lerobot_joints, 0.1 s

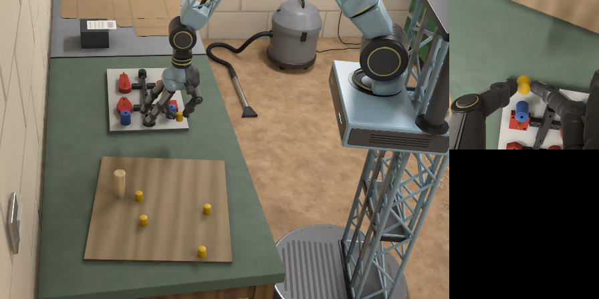R joints 11 38 9 116 -12 28 -12, 641 -32 964, -1 0 -100, 94 33 -1, 17, tips 0 -22 176, 30 111 168, 0 19 178, -30 111 167. Torso joints 620. Base. Camera 540 1535 2031, -3 -79 -61, -100 -3 9
{"j1.pos": 10.5, "j2.pos": 37.5, "j3.pos": 9.0, "j4.pos": 115.8, "j5.pos": -11.6, "j6.pos": 28.1, "j7.pos": -12.4, "grip.pos": 11, "thumb_x.pos": 0.0, "thumb_y.pos": -21.6, "thumb_z.pos": 175.9, "index_x.pos": 30.3, "index_y.pos": 110.7, "index_z.pos": 168.3, "middle_x.pos": 0.0, "middle_y.pos": 18.9, "middle_z.pos": 178.2, "ring_x.pos": -30.3, "ring_y.pos": 111.0, "ring_z.pos": 167.4, "t1.pos": 619.8, "forward.pos": 0.0, "left.pos": 0.0, "turn_left.pos": 0.0}

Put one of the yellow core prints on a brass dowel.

{"j1.pos": 16.9, "j2.pos": 38.9, "j3.pos": 10.1, "j4.pos": 112.0, "j5.pos": -13.3, "j6.pos": 30.3, "j7.pos": -17.3, "grip.pos": 2, "thumb_x.pos": 0.0, "thumb_y.pos": -18.3, "thumb_z.pos": 175.0, "index_x.pos": 30.3, "index_y.pos": 116.2, "index_z.pos": 163.3, "middle_x.pos": 0.0, "middle_y.pos": 14.2, "middle_z.pos": 176.2, "ring_x.pos": -30.3, "ring_y.pos": 110.9, "ring_z.pos": 167.4, "t1.pos": 618.9, "forward.pos": 0.2, "left.pos": 0.0, "turn_left.pos": 0.0}
